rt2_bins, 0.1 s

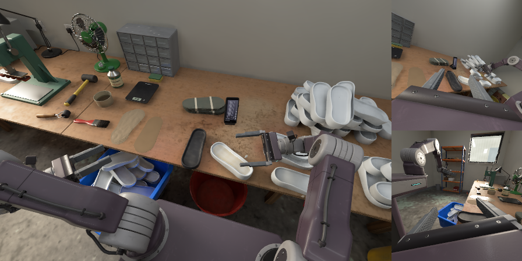R 436 -47 202, -29 95 -13, 91 31 29, 110. L 239 428 264, 82 -56 -12, -53 -82 22, 70. Camera 14 22 795, 61 17 -77, 28 -96 0

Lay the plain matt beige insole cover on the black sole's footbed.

0 128 129 128 128 128 128 0 144 129 122 132 132 130 151
